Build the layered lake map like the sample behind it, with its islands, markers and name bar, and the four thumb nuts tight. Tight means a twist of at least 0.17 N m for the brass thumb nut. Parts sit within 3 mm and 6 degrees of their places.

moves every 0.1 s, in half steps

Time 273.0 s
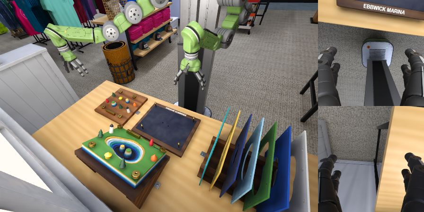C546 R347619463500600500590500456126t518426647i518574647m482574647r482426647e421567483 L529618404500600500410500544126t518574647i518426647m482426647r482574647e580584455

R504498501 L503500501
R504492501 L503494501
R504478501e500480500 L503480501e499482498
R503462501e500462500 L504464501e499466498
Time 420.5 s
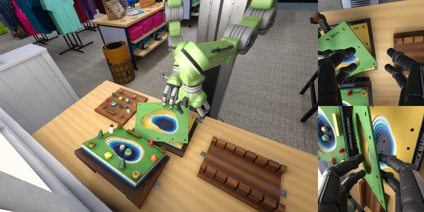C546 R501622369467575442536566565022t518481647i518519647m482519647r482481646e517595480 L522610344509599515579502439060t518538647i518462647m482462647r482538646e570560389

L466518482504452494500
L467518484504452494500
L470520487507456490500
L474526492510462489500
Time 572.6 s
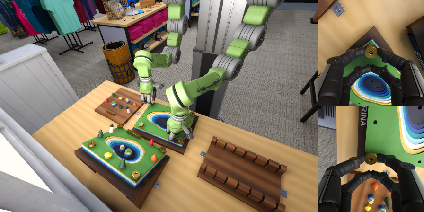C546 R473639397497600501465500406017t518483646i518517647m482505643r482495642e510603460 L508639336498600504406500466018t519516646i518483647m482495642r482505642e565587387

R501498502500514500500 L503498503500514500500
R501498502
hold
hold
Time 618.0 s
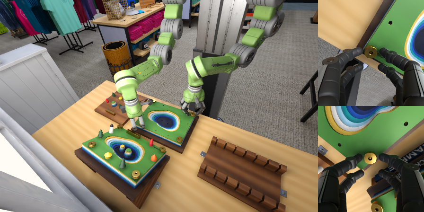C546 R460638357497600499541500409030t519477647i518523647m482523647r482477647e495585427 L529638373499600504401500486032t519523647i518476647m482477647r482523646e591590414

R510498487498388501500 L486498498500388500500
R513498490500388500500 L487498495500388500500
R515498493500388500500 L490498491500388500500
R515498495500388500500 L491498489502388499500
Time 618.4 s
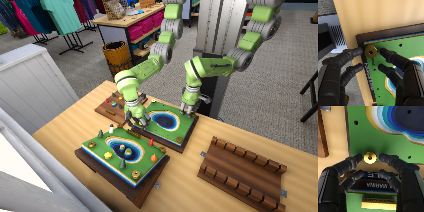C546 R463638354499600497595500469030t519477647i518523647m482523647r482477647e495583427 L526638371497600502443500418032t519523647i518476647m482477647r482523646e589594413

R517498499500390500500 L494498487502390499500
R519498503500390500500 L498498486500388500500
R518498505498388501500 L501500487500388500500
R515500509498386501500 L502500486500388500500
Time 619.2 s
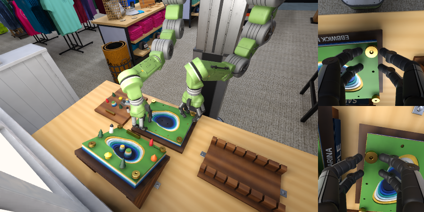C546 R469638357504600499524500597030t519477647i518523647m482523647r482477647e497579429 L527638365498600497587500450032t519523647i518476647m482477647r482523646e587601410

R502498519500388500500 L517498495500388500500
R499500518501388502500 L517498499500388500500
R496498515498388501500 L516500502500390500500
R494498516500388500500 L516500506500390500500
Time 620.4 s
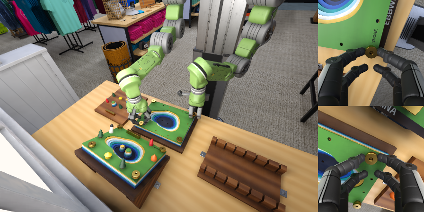C546 R465639363501600504400500507019t519483646i518519646m482511643r482489643e497572431 L533638367503600499534500594019t519518646i518483646m482492643r482508642e589603412

R503498501498512501500t500518492i500472487m500479490r500521490 L500498500500514500500i500533482m500528484r500472484
R505498502498534501500m500487494r500513494 L498498496500536500500t500478490i500529486m500516492r500484492
R511496500500562500500t499515494i500476490m500491496r500509496 L497498493498564501500t500481493i500525489m500513495r500487495
R514498496500590500500t499509497i500485494m500499500r500501500 L494498492498592501500t500483493i500523490m500511496r500489496
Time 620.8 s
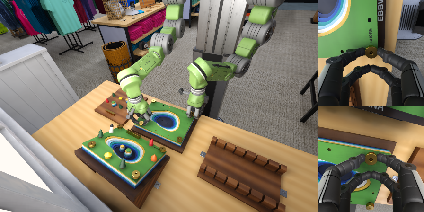C546 R466639362501600503408500539018t519484646i518518646m482506641r482494641e497573431 L532638366502600498564500577018t519517646i518483646m482495642r482505642e589602412

R515498493500606500500i500484494m500498500r500502500 L490498491498610501500t499484494i500521491m500509496r500491496
R514498492500610500500t500510496m500497499r500503499 L486498493500614500500t499488496i500516494m500504498r500496498
R513498490500610500500i500483493 L485498496500614500500t499491497i500512496m500501500r500499500
R510498487500610500500t501509496i500485494m500498499r500502499 L487498499501614502500t500493498i500509498m500498501r500503501
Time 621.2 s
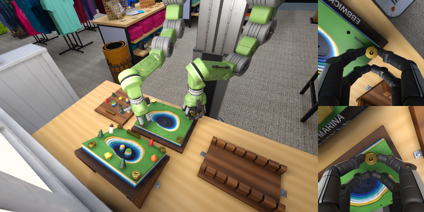C546 R468639360503600501465500594019t518483646i518518646m482507642r482494642e498577430 L529638364500600497600500503019t518518647i518483646m482493643r482507643e588600411

R507498486500610500500t500508497i500487495m500500499r500500499 L486498502499614503500t500494498i500506498m500496501r500504501
R504498485500610500500t500507497i500488495m500501500r500499500 L485498507498614501500t500495499i500505499m500495502r500505502
R500498485498610501500t500508497i500487495m500499500 L487498510500614500500t500496499i500504499m500494502r500505502
R496498486498610501500t500510496i500483493m500496498r500504498 L490498511500614500500t500496499i500503499r500505502
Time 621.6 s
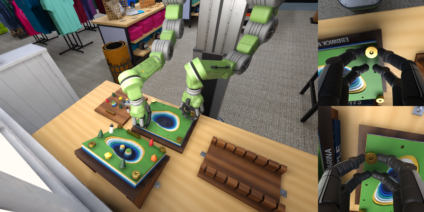C546 R468639357503600498544500590019t518483646i518518646m482507642r482492642e497580429 L526638366498600498569500428021t519518647i518482647m482488645r482512645e588597411

R492496488499610498500t500512495i500480492m500493497r500507497 L493498514499614503500t500497499m500496501
R491498489499610498500 L494498516499614503500i500503499r500503501
R490498491500610500500t500514495i500479492m500493497r500508497 L498500516500614500500
R487498495501612502500 L502500519500614500500t500496499i500505499m500501500r500500499
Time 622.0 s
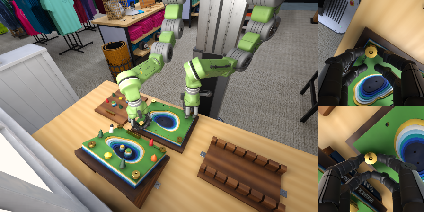C546 R466639355501600497595500530019t518483646i518517646m482506642r482494642e496583427 L525638369496600500492500400021t519518647i518481647m482485646r482515646e588594412

R488498497500600500500 L505498515500600500500t500495498i500507498m500502499r500497499
R491498500498578501500t500513495i499482493m500495498r500505498 L506498513500580500500t500494498i500509497m500504499r500496499
R496498500498548501500t500512496i499484494m500497499r500503499 L505500506500550500500
R498498501500520500500t500510496i499486495m500498500r500501500 L503500503500522500500
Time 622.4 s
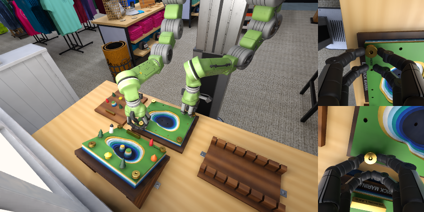C546 R463639354499600496598500481019t518482646i518517646m482507642r482494642e496584427 L526638371497600502444500417020t519518647i518481647m482489645r482511645e589592413

Rt500510497i499488496m500499500r500500501e498486496 Lt500495498i500507498m500499500r500501500e509450505
R502498499500500500500t500508497i499490497m500501501r500498501 Lt500496498i500506498e509452505
Rt500507498i499491498m500502501r500497501 Lt500497499i500505499m500497501r500503501e509452505
Rt500506498i499493498m500504501r500496501 L501498502i500505498
Rt500511496i499487496m500497499r500503499 Lt499490497i500515495m500508497r500492497
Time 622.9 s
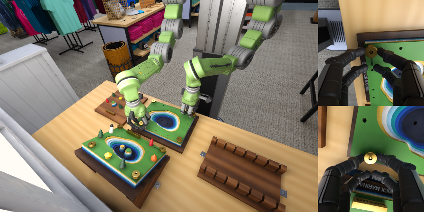C546 R463639354500600496598500480020t518482647i518518647m482509643r482491644e496583427 L526638371497600502444500417021t519518647i518481647m482487645r482513645e589592413

Rt500518493i499477490m500487494r500513494 L501500502t499481492i500527488m500521490r500479490
R500498500500506500500t500524489i499469484m500478488r500522488 L501500502501508502500t500474487i500536480m500529483r500471483
R498498501500518500500i499470485m500482490r500518490 L502500504501520502500t500476488i500533482m500520488r500480488
R496498502500534500500t500521490i499473487m500486492r500514492 L505500506500534500500t500479490i500531485m500517491r500483491
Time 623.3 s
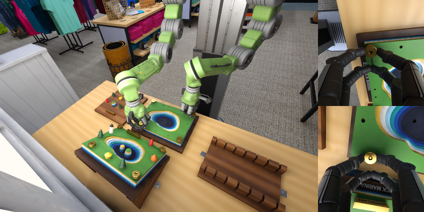C546 R463639354499600497597500474018t519483647i518517646m482505642r482495642e496583427 L526638371497600503439500421018t519516646i518482646m482495642r482505642e590592413

R495498502500550500500t500519492i499475489m500488494r500512494 L506500508498550501500t500481492i500529487m500515493r500485493
R495498504500560500500t500518493i499477490m500490495r500510495 L508500508498560501500i500528487m500514493r500486493
R494498507498562501500t500517493i499478490 L510500507500564500500t500482493i500527488m500513494
R496498506498556501500i499479490m500491495r500509495 L509500505500556500500i500526488m500512494r500488494
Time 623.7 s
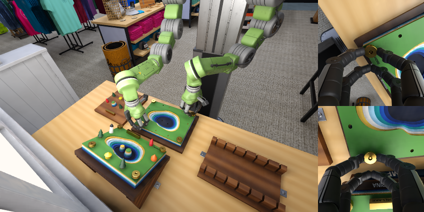C546 R462639355498600497579500438018t519482647i518516646m482505642r482494642e495584427 L527638373498600503412500452018t519516646i518482646m482495642r482505642e591590414

R498498505500544500500t500516493i499480491m500492496r500508496 L506500504500542500500t500483494i500525490m500511495r500489495
R499498503500528500500i499481492m500493496 L505500502500528500500t500485494i500523491m500509496r500491496
R501498502500512500500i499481492 Lt499486495i500521492m500507497r500493497
Rt500517493i499480492m500492496 Lt499489496i500518493m500504498r500496498
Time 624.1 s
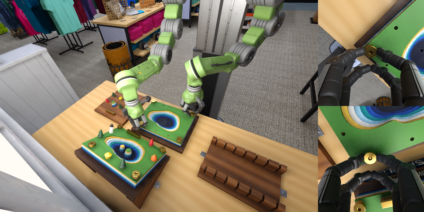C546 R461639356497600497563500422018t519482647i518516646m482506642r482494642e495585427 L528638373499600503404500473019t519516647i518482647m482494643r482506643e591588414

Rt500518492i499479491m500490495r500510495 Lt500491497i500515495m500502500r500498500
Rt500519492i499478491 Lt500492497i500513495m500499500r500500501
Rt500527486i499467482m500479487r500521487 L501500502t500488495i500520492m500506497r500494497
R500498500500500500500t500534480i499458473m500471479r500529479 Lt500481491i500529486m500516491r500484491
R501498502500506500500i499458472r500529479 L503500501500506500500t500479491i500531485m500518491r500482490
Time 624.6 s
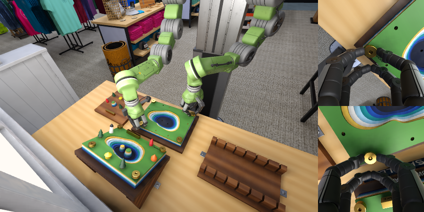C546 R461639356497600498562500422017t518483646i518516646m482505641r482495641e495585427 L528638373499600503404500473018t519516647i518482647m482495642r482506643e591588414

R501498502500516500500t500535480i499456472m500470479r500531479 L505500502500518500500t500478489i500533483m500519489r500481489
R500498504500530500500t500535480i499456471m500469479r500531479 L505500502500530500500t500477489i500535482m500520489r500480488
R498498505500544500500i499456470r500531478 L508500503501544502500m500519489
R499498507500552500500 L510500502501552502500
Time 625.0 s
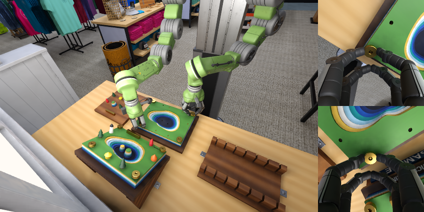C546 R460639357497600498540500409017t518483646i518516646m482505642r482495642e495585427 L529638373500600504400500498018t519516646i518482647m482495642r482505643e592587415

R499498507500554500500i499456471 L509500500500556500500
R501498506500550500500 L509500500500550500500
R501496506500540500500t500534480i499456471m500470478r500530478 L506500499500538500500
R502498504500524500500i499456472m500470479 L504500500500524500500
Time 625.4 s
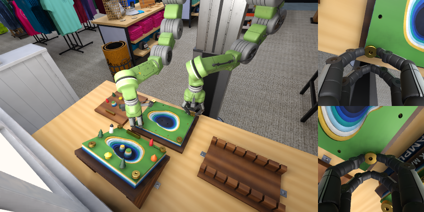C546 R460639358497600500509500400017t518483646i518516646m482505642r482495642e495586428 L530638373501600504405500530018t519516646i518482647m482495642r482505643e592586415

R503498501500510500500i499456472r500530479
Ri499456472
Ri499456471
Ri498456471
Ri498456471
Rt501534480i498456471r500531478
